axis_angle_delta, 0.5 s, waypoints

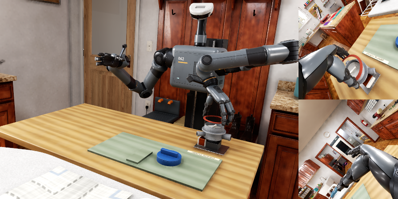R 494 -260 337, 57 82 5, 81 -58 8, 96, tips 17 -13 122, 29 106 123, 6 107 125, -18 107 121. L 417 268 137, -1 -2 -100, -31 -95 2, 92, tips 18 8 123, 28 -100 124, 6 -101 125, -17 -94 121. Base. Camera 1419 617 455, -80 -55 -24, -58 81 6

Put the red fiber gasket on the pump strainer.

right position: 0.0 0.0 0.0
left position: -0.1 0.3 -2.0; rotation: -1.00 -0.02 0.00 5.8; gripper: 7.7; thumb: -0.1 -0.8 0.2; index: -0.1 0.6 0.2; middle: 0.0 0.2 0.0; ring: 0.0 0.1 0.0
base: 0.0 0.0 0.0
